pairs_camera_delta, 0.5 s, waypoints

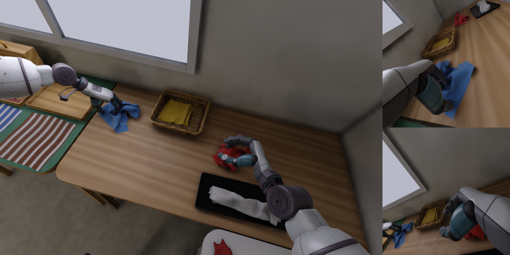R 124 77 664, -78 -7 62, 49 -69 53, 37, tips 21 29 153, 30 87 154, 6 87 154. L -415 -84 947, -7 58 81, -98 12 -16, 42, tips 21 -27 153, 30 -90 154, 6 -89 154. Base. Camera 777, 7 -58 -81

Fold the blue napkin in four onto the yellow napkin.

R: position x=+0 y=+0 z=+0 grip=+1 thumb thumb_x=+0 thumb_y=+1 thumb_z=+0 index index_x=+0 index_y=+0 index_z=+0 middle middle_x=+0 middle_y=+0 middle_z=+0 | L: position x=+0 y=+3 z=+4 rotation rx=+0.3 ry=-0.3 rz=+0.3 grip=+1 thumb thumb_x=+0 thumb_y=+0 thumb_z=+0 index index_x=+0 index_y=+0 index_z=+0 middle middle_x=+0 middle_y=+0 middle_z=+0 | base forward=-1 left=+0 turn_left=+0.0
